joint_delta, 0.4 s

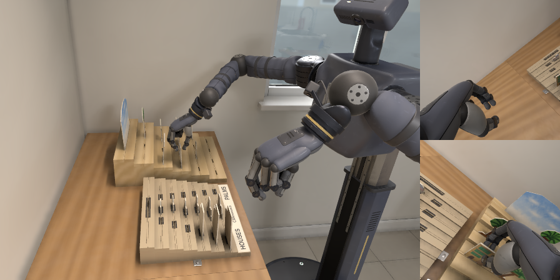R joints 76 63 -91 112 43 -64 71, 547 -291 964, 0 0 -100, 99 -16 0, 14, tips 15 31 125, 24 61 125, 6 61 125, -10 40 66, -22 39 60. L joints 87 72 -61 107 81 -82 24, 529 350 1203, 0 0 -100, -99 17 0, 19, tips 15 -30 124, 24 -64 125, 7 -64 125, -10 -40 66, -21 -39 60. Torso joints 760. Base. Camera 807 781 1549, -30 -84 -45, -95 31 6

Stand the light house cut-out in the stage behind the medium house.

R491498498497489506506486t500508500i500492500m500492500r500500500l500500499 Lt500500500i500501500m500500500l499500500 B500500500
